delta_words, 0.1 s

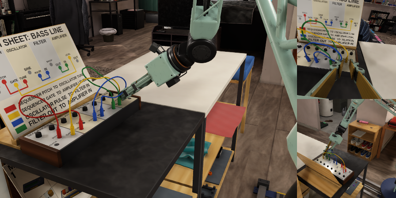R -83 390 966, -69 60 40, 50 0 87, 25. Camera 1298, -1 40 92, 100 2 0

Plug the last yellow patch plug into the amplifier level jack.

R right 29 up 24 near 17 tipaway 0 open 26
